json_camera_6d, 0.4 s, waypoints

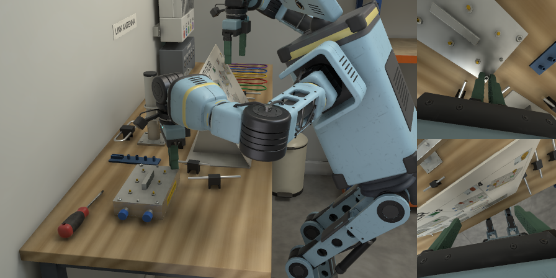R 87 -271 1415, 1 91 41, 43 -37 82, 110. L -92 64 1155, 1 91 41, -25 -39 88, 10. Base. Camera 1468, -1 -91 -41
{"right": {"position": [0.087, -0.271, 1.415], "rotation": [-0.902, -0.172, 0.396, 0.432, -0.373, 0.822], "gripper": 0.110}, "left": {"position": [-0.092, 0.064, 1.155], "rotation": [-0.967, 0.114, -0.227, -0.253, -0.394, 0.883], "gripper": 0.010}, "base": [0.000, 0.000, 0.000]}

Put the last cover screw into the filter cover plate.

{"right": {"position": [0.087, -0.271, 1.415], "rotation": [-0.902, -0.172, 0.396, 0.432, -0.373, 0.822], "gripper": 0.110}, "left": {"position": [-0.092, 0.064, 1.155], "rotation": [-0.815, -0.234, 0.530, 0.579, -0.344, 0.739], "gripper": 0.025}, "base": [0.000, 0.000, 0.000]}
